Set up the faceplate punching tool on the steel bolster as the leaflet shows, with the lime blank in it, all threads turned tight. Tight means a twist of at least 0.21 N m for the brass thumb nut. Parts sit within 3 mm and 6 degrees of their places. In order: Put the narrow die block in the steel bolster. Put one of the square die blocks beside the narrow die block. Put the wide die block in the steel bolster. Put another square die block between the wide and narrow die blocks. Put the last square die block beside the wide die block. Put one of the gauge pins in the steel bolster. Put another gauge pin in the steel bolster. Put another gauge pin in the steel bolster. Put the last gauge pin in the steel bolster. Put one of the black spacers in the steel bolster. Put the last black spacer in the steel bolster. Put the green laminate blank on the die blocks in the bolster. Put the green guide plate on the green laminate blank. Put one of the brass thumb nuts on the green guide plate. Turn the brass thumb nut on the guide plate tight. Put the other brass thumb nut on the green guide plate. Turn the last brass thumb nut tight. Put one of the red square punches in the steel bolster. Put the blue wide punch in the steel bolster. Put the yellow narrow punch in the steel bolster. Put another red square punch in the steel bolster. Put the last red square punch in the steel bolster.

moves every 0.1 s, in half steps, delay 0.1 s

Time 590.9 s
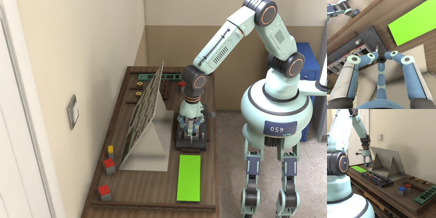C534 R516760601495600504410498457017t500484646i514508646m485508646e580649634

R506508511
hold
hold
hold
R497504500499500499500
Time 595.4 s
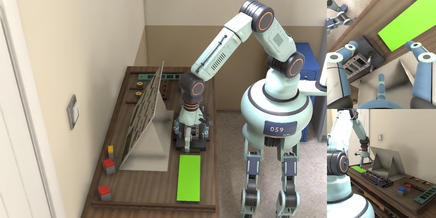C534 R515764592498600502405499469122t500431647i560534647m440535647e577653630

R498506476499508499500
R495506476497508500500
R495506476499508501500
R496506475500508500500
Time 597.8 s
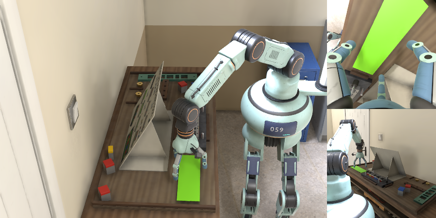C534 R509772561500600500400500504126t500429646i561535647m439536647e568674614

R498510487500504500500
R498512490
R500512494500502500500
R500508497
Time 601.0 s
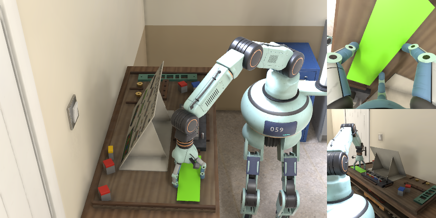C534 R509781557501600500400501508105t500436646i551530647m450530647e566681611

R500494500i501499500
R500484500t500503500
R500466500m500499500
R500444500t500502500i501500500m499500500
R501430514i502501500m498502500
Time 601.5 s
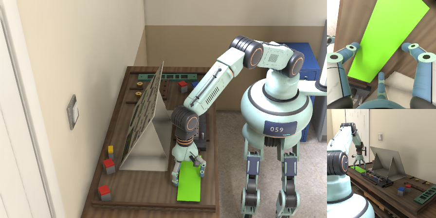C534 R509777557500600500400500508104t500438647i552529647m449529647e567679612

R503424538
R505434562
R508454583
R508474594
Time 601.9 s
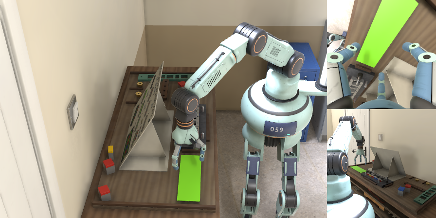C534 R509762565500600499400500508106t500439647i553530647m447531647e570667618

R507486599
R508494600
R508498603
R508500603
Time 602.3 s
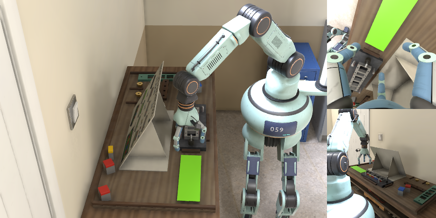C534 R511758586500600499400500508107t500439647i553530647m447531647e575655629

R507500602
R508500600
R508500600503498500500
R508502600
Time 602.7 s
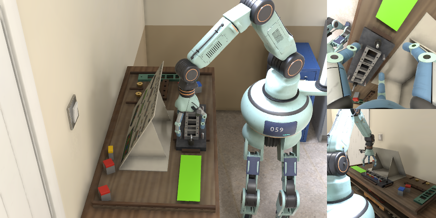C534 R513758606500600499400500508107t500439647i553530647m447531647e579647639

R507502599
R506508587
R506516571
R505526554
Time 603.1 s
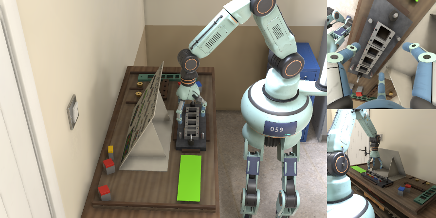C534 R515758627500600499400500507107t500439647i553530647m447531647e581643648

R503534538
R501536523
R500534508
R500522503
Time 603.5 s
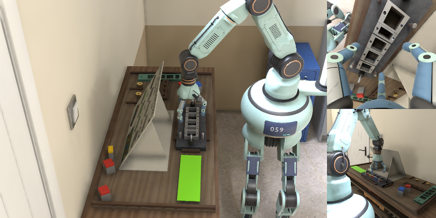C534 R516765638501600500400501508107t500439647i553530647m447531647e578644650

R501510501
hold
hold
hold
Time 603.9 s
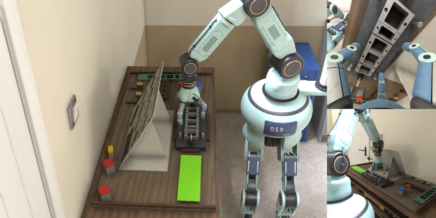C534 R516768639500600500400500508107t500439647i553530647m447531647e576645649

R500484494
R498470485t500494500i505503500m495503500
R497474456t500490500i509505500m491505500
R494486427
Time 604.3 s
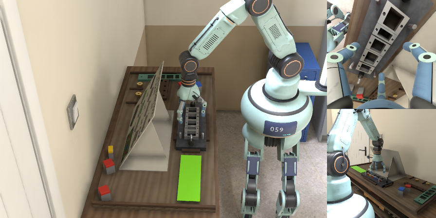C534 R516765637500600500400500508109t500438647i554531647m446532647e578644649

R492498408
R492504400
R492508400
R492508400
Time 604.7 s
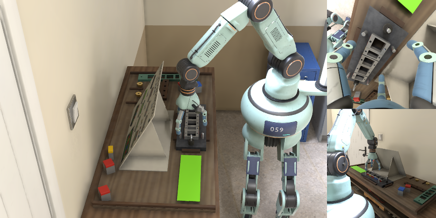C534 R514764616501600501400500508126t500429647i562535647m438536647e577647642

R492506400
R492506400
R493508401
R493508401
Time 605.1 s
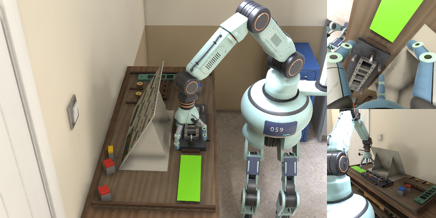C534 R512766594501600501400500508126t500429647i562535647m438536647e574654632

R493508401
R492508400
R490508404
R492510408
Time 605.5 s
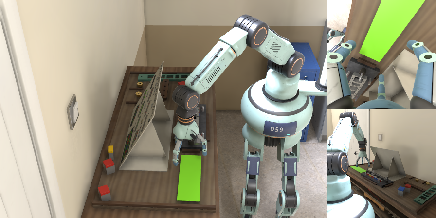C534 R510767572500600501400500508126t500429647i562535647m438536647e571664622

R494520427
R496530445
R497532470
R500528489
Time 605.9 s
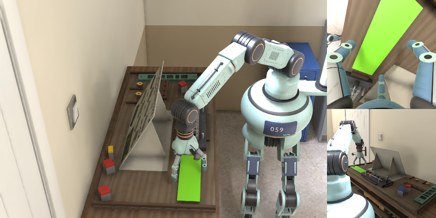C534 R509772558501600501400500508126t500429647i562535647m438536647e568676613

R499516499
hold
hold
hold
R503512500499502501500
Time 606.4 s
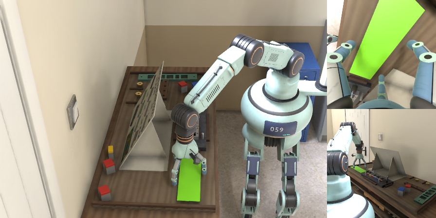C534 R509775557500600500400500508126t500429647i562535647m438536647e567678612

R506524500499504501500
R503526500
R500522500
R500514500
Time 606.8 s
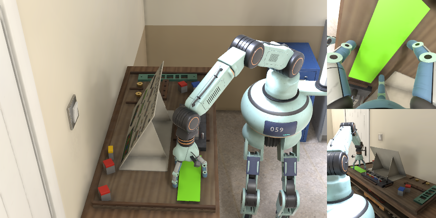C534 R509779557500600500400500509126t500429647i562535647m438536647e567679611

hold
hold
Rt500506500i495498500m504498500
Ri491496500m509495500
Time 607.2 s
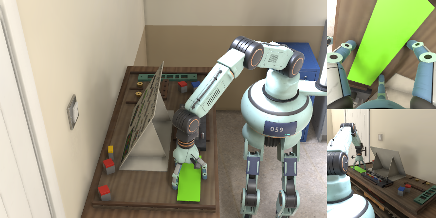C534 R509781557500600500400500509126t500429647i562535647m438536647e567680611

Ri496498500
Ri496498500m503498500
Ri498498500m502499500
Rt500501500
Rt500503500
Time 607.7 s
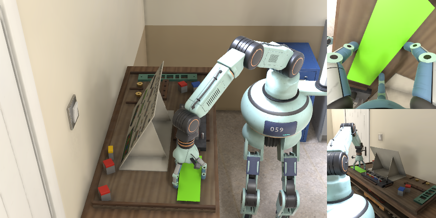C534 R509781557500600500400500509112t500435647i555532647m446532647e567680611

Rt500502500i497498500m502498500
Rt500505500i492496500m507496500
hold
Rt500507500i492495500m508495500
Rt500508500
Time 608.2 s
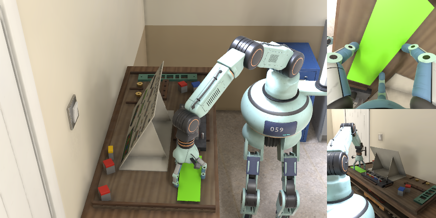C534 R509780557500600500400500509103t500436647i549530647m451530647e567680611

Rt500506500i497497500m503497500
Rt500505500i499498500m501497500
Rt500504500i500498500m499498500
Ri501498500
Rt500503500m499498500
R500502500t500503501i501498500
Rm499499500
R500502500t500503501i501499500
Rm499499500
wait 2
R500492500
R500478500m499499500
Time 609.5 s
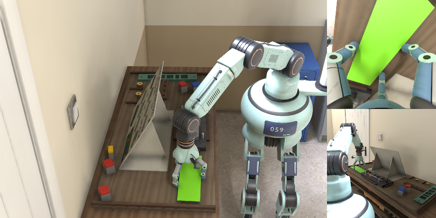C534 R509781557500600500400500509105t500436647i550530646m450531647e567680611

R500454500
R499434504i503501500m497501500
R501424525
R503428549
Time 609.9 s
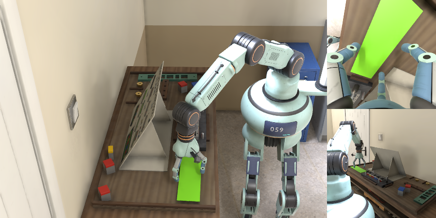C534 R509774557500600500400500509103t500438647i550529646m449530647e568676613

R506444573
R507464590
R508482597
R507492599
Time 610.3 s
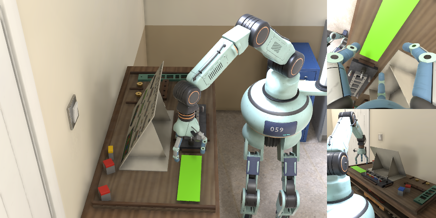C534 R510759572499600499400499509106t500439647i553530646m447531647e573661622

R506496600
R507498602
R508500600501498499500
R507500602
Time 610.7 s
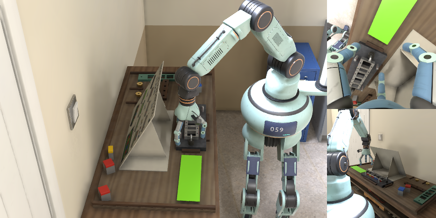C534 R512758594500600499400500509106t500439647i553531646m447531647e577651633

R507500602
R507500602503500500500
R507502599
R507504593
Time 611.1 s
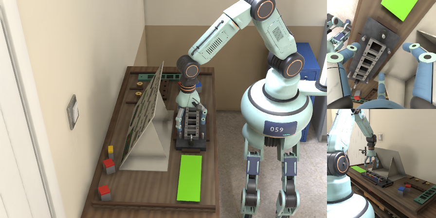C534 R514758617500600499400500508106t500439647i553531646m447531647e580645643

R506512579
R504520564
R502530545
R501538531
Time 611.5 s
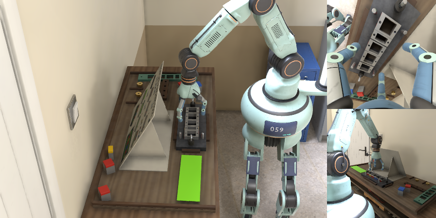C534 R515761634500600499400500508106t500439647i553531646m447531647e581642649

R502536515
R500528506
R500516500
hold
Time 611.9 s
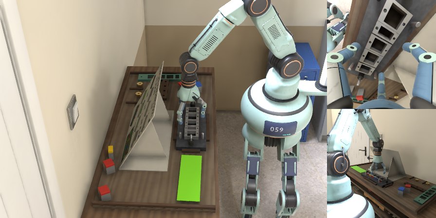C534 R516768639500600500400500508106t500439647i553531646m447531647e577644649

R500500500
hold
R500496500
R500484494
R499472486t500495500i505503500m495503500
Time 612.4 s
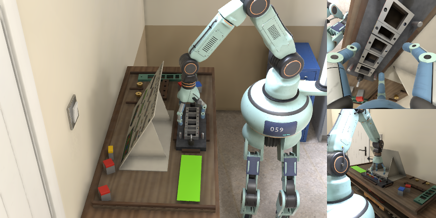C534 R516768639500600500400500508106t500439647i553531646m447531647e576645649

R497474456t500490500i509505500m491505500
R494486427
R492498408
R492506400
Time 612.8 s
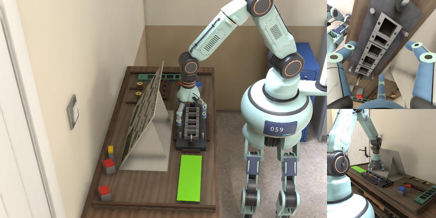C534 R515764630500600500400500508123t500430647i560535647m440535647e579644646

R493508398
R492506400
R490506401
R493508401
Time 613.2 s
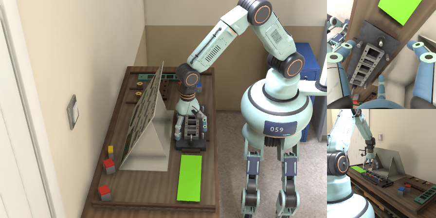C534 R513765611500600501400500508126t500429647i561535646m438536647e576650637

R492508400
R492506400
R492506400
R493508401
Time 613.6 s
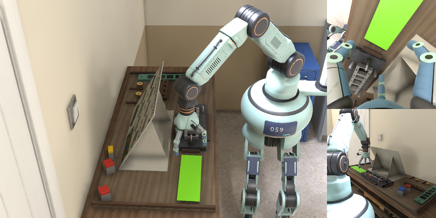C534 R511766586500600501400500508126t500429647i561535646m438536647e572658627

R493510404
R492510408
R493520425
R496530445
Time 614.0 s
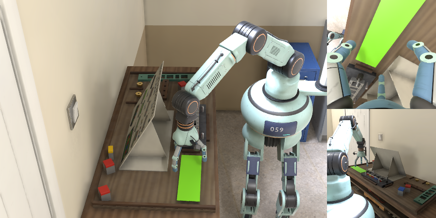C534 R509768567500600501400500508126t500429647i562535646m438536647e569670617

R497532470
R500526489
R500516500
hold
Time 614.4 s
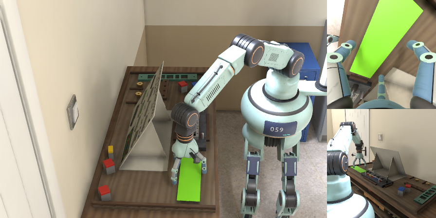C534 R509774557500600501400500508126t500429647i562535646m438536647e567678612

R500500500
hold
R500502500
R503512500
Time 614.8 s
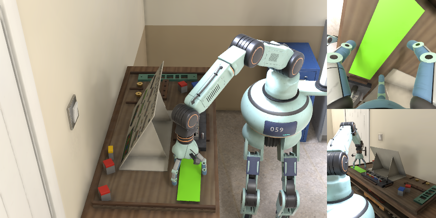C534 R509775557500600500400500508126t500429647i562535646m438536647e567678612

R504520501499502499500
R503524500
R500522500500502500500
R500514500
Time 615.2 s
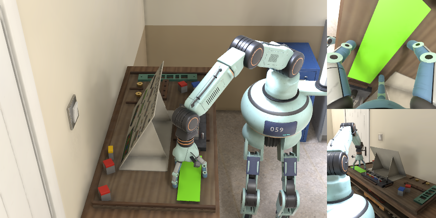C534 R509779557501600500400501509126t500429647i562535646m438536647e567679611

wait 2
Rt500506500i495497500m504498500
hold
Ri495497500m504498500
Ri495497500m504497500
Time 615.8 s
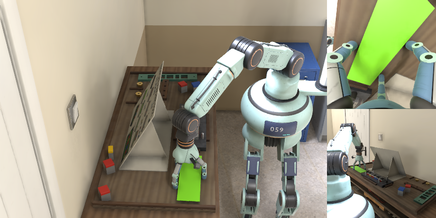C534 R509780557500600500400500510121t500432647i559534646m440535647e566680611

Rm504497500
Rt500501500m504498500
Rt500503499
hold
Rt500502501i494497501m505497501
Rt500504501i491495501m508495501
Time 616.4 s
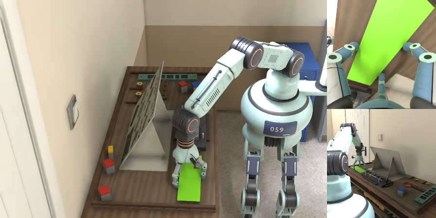C534 R509780557500600500400500510110t500436646i554531646m446532647e566680611

hold
Rt500507500i492495500m507495500
Rt500506500i495496500m504496500
Rt500505500i498497500m502497500
Rt500504500i500498500m500498500
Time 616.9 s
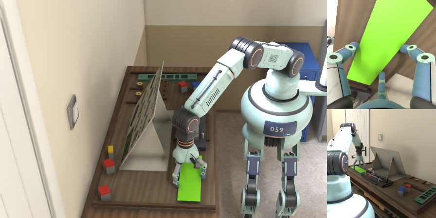C534 R509780557500600500400500510101t500436647i547529647m452529647e566680611

R500496500t500503501i501498500m499499500
R500486500i501499500
R500466500t500502500i501499500m499499500
R500444500t500502500i504502500m497501500
R502428513t500500499i505503500m496502500
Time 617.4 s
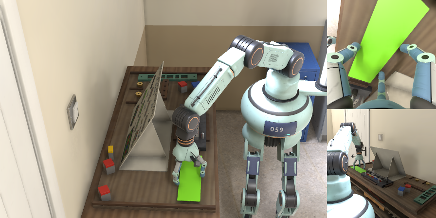C534 R509777557500600500400500510100t500438647i548528647m451529647e567679612

R503424535
R504434564
R506454585
R507474596
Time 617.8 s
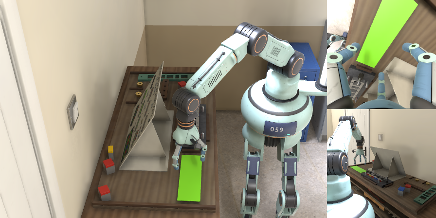C534 R510762565500600500400500510106t500439646i552531647m447530647e571667618

R507486599
R507494599
R507498602501498501500
R507500602
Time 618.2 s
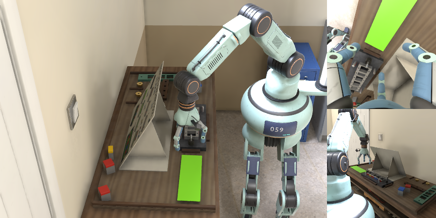C534 R511758586500600499400500510106t500439646i553531647m447530647e575655629

R508500600
R508500600501500499500
R507500602
R506502600
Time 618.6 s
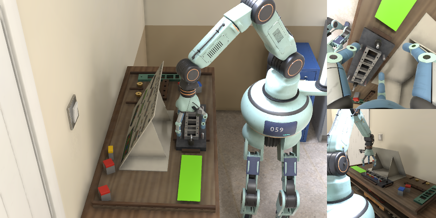C534 R513758608500600499400500509106t500439646i553531647m447530647e579647639

R505502597
R506508587503498500500
R506516573
R504526552
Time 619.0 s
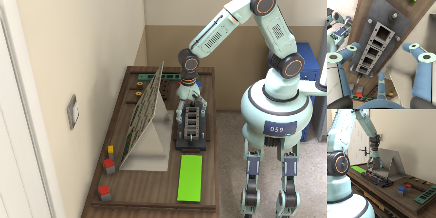C534 R515759629500600499400500508106t500439646i553531647m447530647e581643648

R503534538
R501536523
R499534510
R500524503
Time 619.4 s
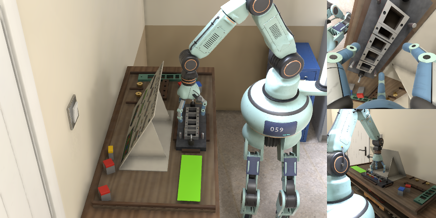C534 R515765638500600500400500508106t500439646i553531647m447530647e578643650

hold
hold
hold
hold
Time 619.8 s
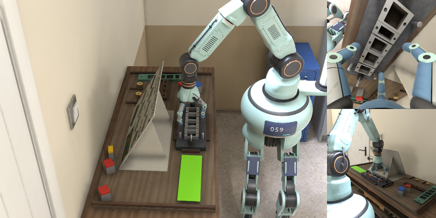C534 R516768639500600500400500508106t500439646i553531647m447530647e577645649

R499492486
R499486469t500495501i505502500m495503500
R495490444t500490501i509505500m491505500
R492496420t500491500
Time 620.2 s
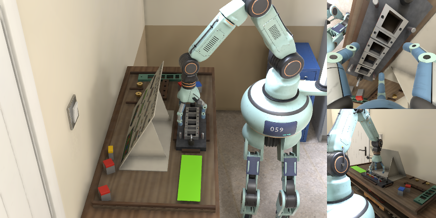C534 R515766634500600500400500508112t500435647i555532647m445532647e577644648

R493500407m495503499
R492500403
R492500400
R492500400
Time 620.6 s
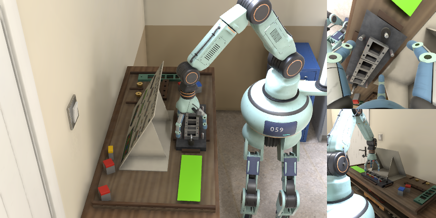C534 R513766614500600501400500508126t500429647i561536647m438536647e576648640

R493500401
R492500403
R492500400
R492500400
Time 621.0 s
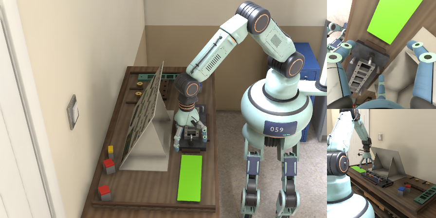C534 R511766592500600501400500508127t500428646i561536647m438536646e574655631

R493500401
R492502403
R493506407
R494512415
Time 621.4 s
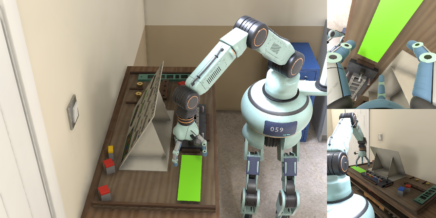C534 R510766570500600501400500508127t500428646i561536647m438536646e571664621

R494524435
R495536455
R498536476
R500528492
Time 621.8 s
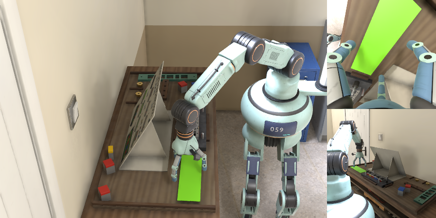C534 R509772558500600501400500508127t500428646i561536647m438536646e568676613

R500514500
hold
hold
R500500500
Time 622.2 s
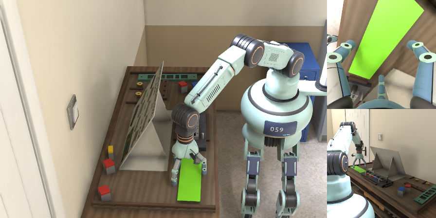C534 R509775557500600500400500508127t500428646i561536647m438536646e567678612

R500502500
R503512500499502499500
R507522501499504499500
R506526500500504500500
R503524500
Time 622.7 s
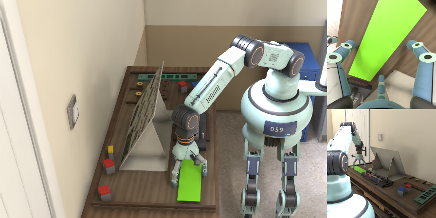C534 R509777557500600500400500509127t500428646i561536647m438536646e567679611

R500516500
R500506500
hold
Rt500507500i496497499m505497500
